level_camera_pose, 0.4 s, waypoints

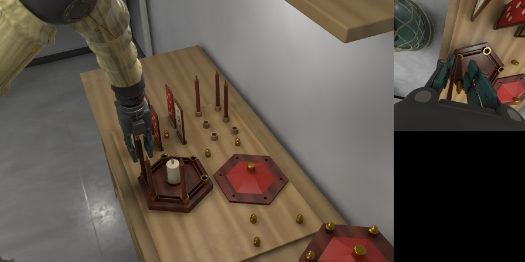R -201 824 897, 0 100 -1, 93 0 37, 32. Base. Camera 974, -3 65 76, 100 5 0
R450706474500600499593500537032 B500500500

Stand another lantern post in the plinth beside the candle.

R450705474500600500593500536032
